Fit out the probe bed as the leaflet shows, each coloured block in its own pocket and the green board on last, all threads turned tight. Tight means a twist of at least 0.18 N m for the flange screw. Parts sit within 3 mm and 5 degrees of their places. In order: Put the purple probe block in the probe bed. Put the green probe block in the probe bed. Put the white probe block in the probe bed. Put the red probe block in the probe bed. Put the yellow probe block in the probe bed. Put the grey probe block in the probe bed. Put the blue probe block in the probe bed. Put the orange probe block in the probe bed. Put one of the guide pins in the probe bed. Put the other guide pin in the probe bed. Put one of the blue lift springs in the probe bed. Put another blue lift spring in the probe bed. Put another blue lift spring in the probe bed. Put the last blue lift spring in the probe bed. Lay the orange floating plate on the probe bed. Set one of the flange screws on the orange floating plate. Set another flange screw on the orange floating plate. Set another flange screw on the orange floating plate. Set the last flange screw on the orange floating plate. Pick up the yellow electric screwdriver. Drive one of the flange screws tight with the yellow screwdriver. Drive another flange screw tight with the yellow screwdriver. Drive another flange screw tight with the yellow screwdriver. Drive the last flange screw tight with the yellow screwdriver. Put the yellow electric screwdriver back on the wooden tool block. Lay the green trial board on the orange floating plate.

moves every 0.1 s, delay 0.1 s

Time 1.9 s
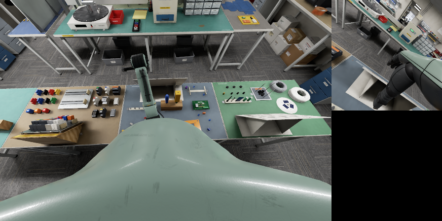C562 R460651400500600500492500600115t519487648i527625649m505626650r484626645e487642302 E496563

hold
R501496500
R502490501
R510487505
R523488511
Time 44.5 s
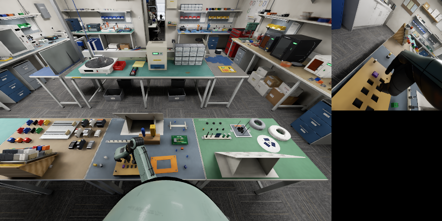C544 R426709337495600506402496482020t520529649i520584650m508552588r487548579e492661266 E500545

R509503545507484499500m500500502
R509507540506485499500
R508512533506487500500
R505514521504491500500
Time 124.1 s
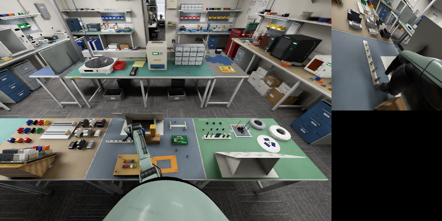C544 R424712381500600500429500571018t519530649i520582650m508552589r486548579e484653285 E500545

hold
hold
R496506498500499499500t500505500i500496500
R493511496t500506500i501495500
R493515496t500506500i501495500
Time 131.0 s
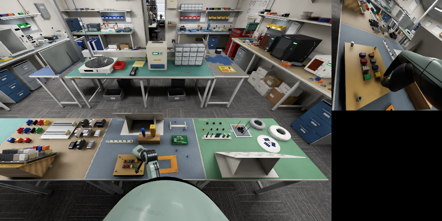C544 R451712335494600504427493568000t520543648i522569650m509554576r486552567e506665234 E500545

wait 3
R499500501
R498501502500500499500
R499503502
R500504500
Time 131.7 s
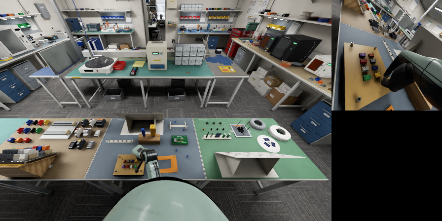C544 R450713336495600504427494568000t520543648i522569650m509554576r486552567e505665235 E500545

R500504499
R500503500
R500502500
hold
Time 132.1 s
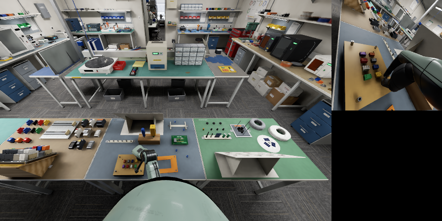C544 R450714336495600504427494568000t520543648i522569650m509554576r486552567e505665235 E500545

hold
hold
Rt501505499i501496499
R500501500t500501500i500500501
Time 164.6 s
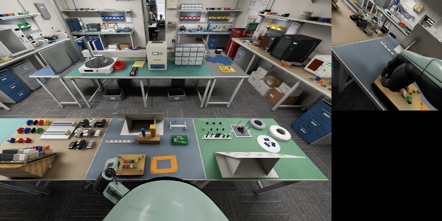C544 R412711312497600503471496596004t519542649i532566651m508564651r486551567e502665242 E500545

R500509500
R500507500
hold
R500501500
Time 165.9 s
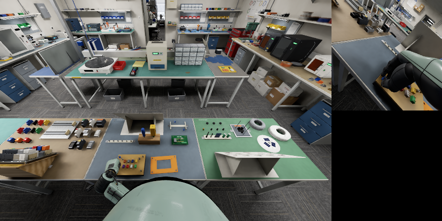C544 R412714312498600503471496596008t519540649i532568651m508566651r486551567e501665242 E500545

R500499500t500493499i500511500m500509499r500499503
R500495500t500492500i499510499m500512499r500497507
R501489501t500495500i499506499m500508500r500498509
R504483504500501500500t501499500r500498507
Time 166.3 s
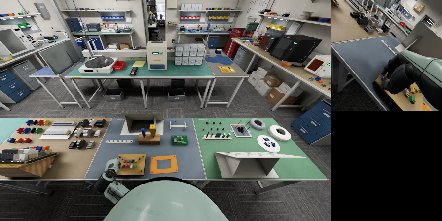C544 R412712312498600503471496596024t519534649i531577650m508576650r486549572e501665242 E500545

R508479508500502500500t501502500r500500505
R517482517500502500500r500500503
R526488527500503500500r500500502
R531494533500504500500
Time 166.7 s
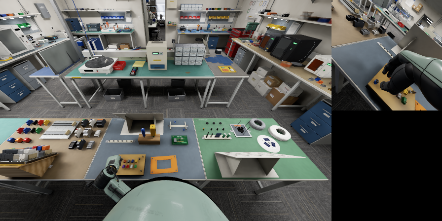C544 R418705318498600503474496597024t520535649i531578650m508578650r486548579e502665242 E500545

R533497535500505500500
R534500534500505499500
R532501533500504499500
R528504530500504499500
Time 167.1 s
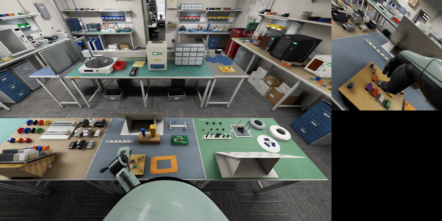C544 R434704335498600502481497598024t520535649i531578650m508578650r486548579e502665243 E500545

R524507524
R516508516501502500500
R508508508501502500500
R503505503
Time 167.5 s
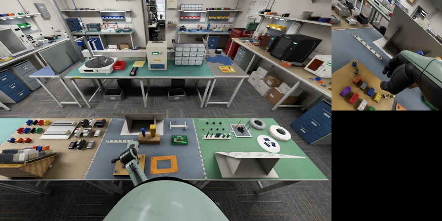C544 R441707343498600502485498599024t520535649i531578650m508578650r486548579e501665244 E500545

hold
hold
hold
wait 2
Re499506501
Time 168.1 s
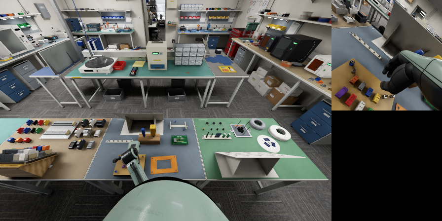C544 R441707344498600503485497599024t520535649i531578650m508578650r486548579e501665244 E500545

Re499511502
R500499500e498513502
Re498514503
R500499500e497516504
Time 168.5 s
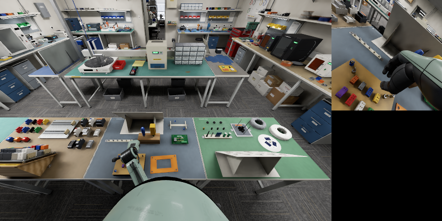C544 R441703343498600503485497599024t520535649i531578650m508578650r486548579e501666245 E500545

Re497518505
Re496519505
Re496519506
Re495519506
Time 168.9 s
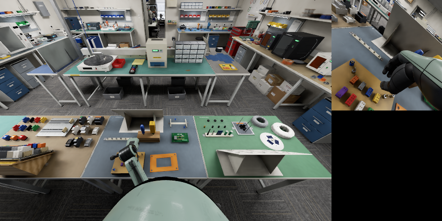C544 R441694344498600503485497599024t520535649i531578650m508578650r486548579e499666247 E500545

Re495519507
Re495519507
Re494519508
Re494518508
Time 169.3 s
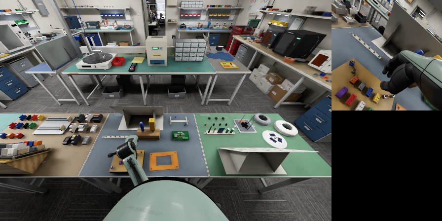C544 R441684344498600503485497599024t520535649i531578650m508578650r486548579e497664250 E500545

Re495516507
R500500500e495513507
R500501500e496511506
Re497508504
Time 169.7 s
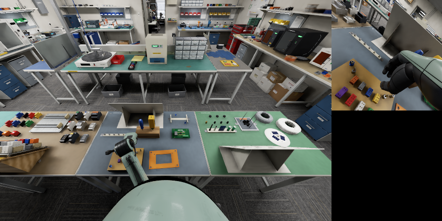C544 R441678343498600503485497599024t520535649i531578650m508578650r486548579e495664252 E500545

hold
hold
hold
hold
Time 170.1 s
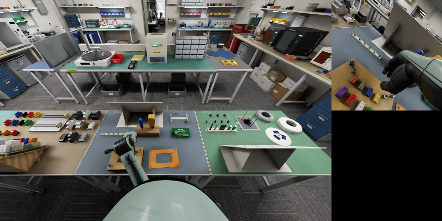C544 R441677344498600503485497599024t520535649i531578650m508578650r486548579e495664253 E500545

R505496501
R512491503
R524491507
R537493511
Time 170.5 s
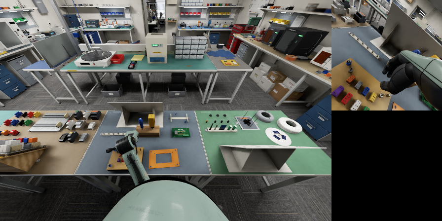C544 R449674346498600503485497599024t520535649i531578650m508578650r486548579e496664253 E500545

R547496513
R551499514
R552500515
R552500515
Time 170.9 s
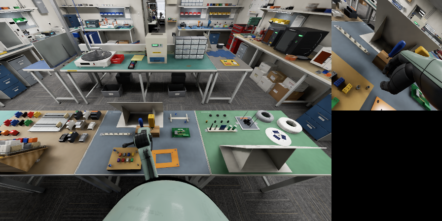C544 R472673352498600502485497599024t520535649i531578650m508578650r486548579e500664253 E500545

R552500516
R551500519
R550500523
R548500527
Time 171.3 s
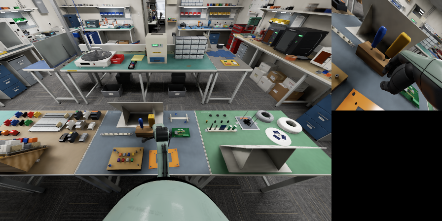C544 R492673360498600502485497599024t520535649i531578650m508578650r486548579e503664258 E500545

R544501531
R540500535500502499500
R536500540500505499500
R532500544500507499500
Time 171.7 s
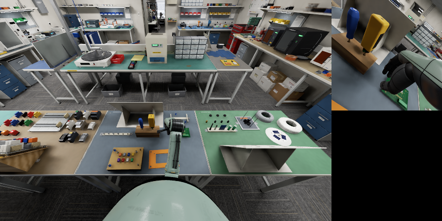C544 R510673376498600502488498599024t520535649i531578650m508578650r486548579e508660273 E500545

R526499547500508498500
R522499550500509498500
R517500552501509499500
R514500553501509499500
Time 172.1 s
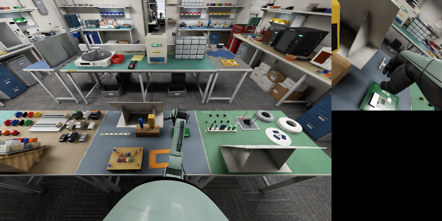C544 R521673398499600500500500600024t520535649i531578650m508578650r486548579e512652291 E500545

R512501552501509499500
R511503551501509499500
R509506546501508499500
R508508541501507499500
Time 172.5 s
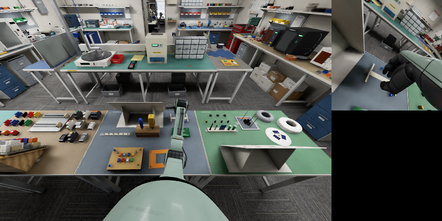C544 R527675420499600499513501599024t520535649i531578650m508578650r486548579e514639308 E500545

R507510537501507499500
R505515531502506499500
R503519526502505499500
R501519518501504499500
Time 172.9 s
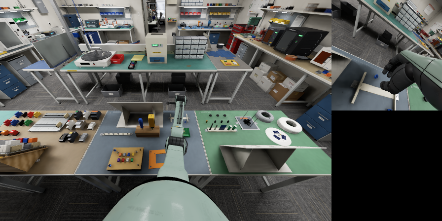C544 R530681434500600499522501598024t520535649i531578650m508578650r486548579e515628319 E500545

R499516509501503499500
R498511503
R498505500
R498502500
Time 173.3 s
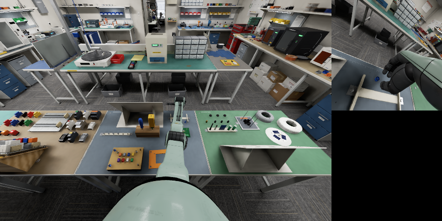C544 R530686437500600499525501597024t520535649i531578650m508578650r486548579e515625322 E500545

hold
hold
R500500500
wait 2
R496503500
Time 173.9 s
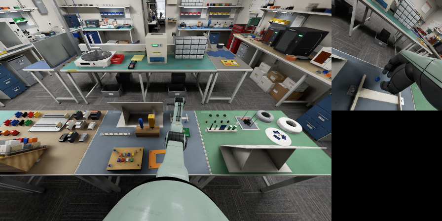C544 R530687437501600500525500597024t520535649i531578650m508578650r486548579e515625321 E500545

R492507501500500501500
R492511501
R494512501
R496511501
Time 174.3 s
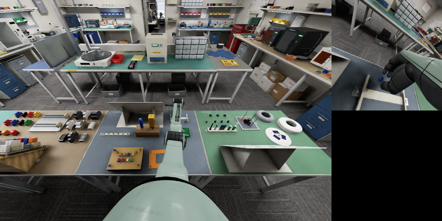C544 R527691437500600499525501597024t520535649i531578650m508578650r486548579e514625322 E500545

R498508501501501500500
R500504500
hold
hold
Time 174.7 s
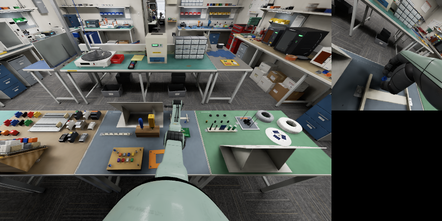C544 R527693437500600500525500597024t520535649i531578650m508578650r486548579e513625322 E500545

hold
R499501500500499500500t500502500i500498500m500497500
Rt500505500i500495500m500494499
Ri500495500m500494499
R500500500t500504500i500495500m500494500
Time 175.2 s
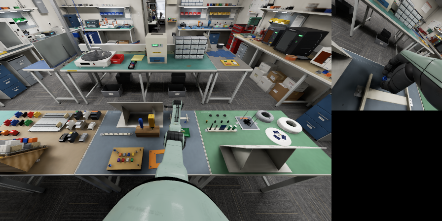C544 R526693437500600500525500597014t520539649i531573650m508572650r486548579e513625322 E500545

Rt500504500i500495500m500495500
Rt500504500i500495500m500495500
Rt500504500i500494500m500495500
Rt499500500i500496500m500499500
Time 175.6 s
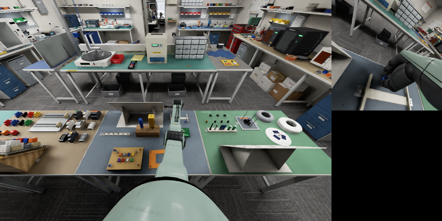C544 R526693437500600500525500597007t520542649i531568651m508567650r486548579e513624322 E500545

Rt500504499i500498499m500499499
R500500500t500508497i499498498m500498498r500500497
R500495500t501509497m500497498r500500496
R500489499500498500500t501509498i499496499m500496499
